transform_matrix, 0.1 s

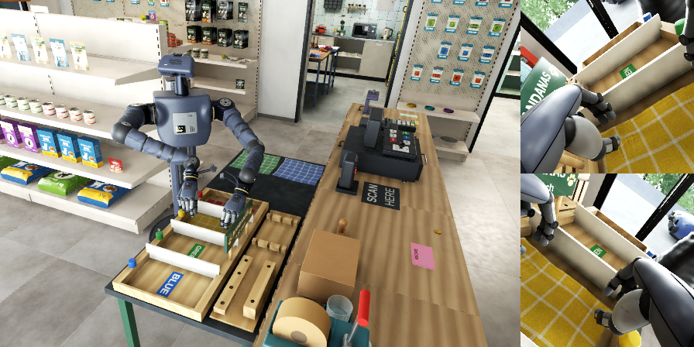R 638 -46 77, 24 6 -97, 88 -44 19, 11, tips 15 28 124, 15 66 125, 7 43 74, -10 40 66, -21 39 60. L 741 74 69, 11 -18 -98, -77 61 -19, 22, tips 15 -28 125, 24 -65 125, 7 -66 125, -10 -40 66, -22 -39 60. Base. Camera 1810 -199 929, -82 31 -49, 33 94 5
right matrix: 0.410 0.880 0.241 0.638 0.898 -0.436 0.063 -0.046 0.161 0.190 -0.968 0.077; gripper: 0.011; thumb: 0.015 0.028 0.124; index: 0.015 0.066 0.125; middle: 0.007 0.043 0.074; ring: -0.010 0.040 0.066; little: -0.021 0.039 0.060
left matrix: -0.634 -0.766 0.106 0.741 -0.770 0.613 -0.176 0.074 0.070 -0.193 -0.979 0.069; gripper: 0.022; thumb: 0.015 -0.028 0.125; index: 0.024 -0.065 0.125; middle: 0.007 -0.066 0.125; ring: -0.010 -0.040 0.066; little: -0.022 -0.039 0.060
base: 0.000 0.000 0.000

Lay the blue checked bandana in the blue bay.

right matrix: 0.410 0.880 0.241 0.636 0.898 -0.436 0.063 -0.045 0.160 0.190 -0.969 0.090; gripper: 0.012; middle: 0.007 0.044 0.074
left matrix: -0.633 -0.766 0.106 0.741 -0.771 0.613 -0.176 0.075 0.070 -0.193 -0.979 0.083; thumb: 0.015 -0.029 0.125; index: 0.024 -0.066 0.125; middle: 0.007 -0.065 0.125; ring: -0.010 -0.040 0.065; little: -0.021 -0.039 0.059
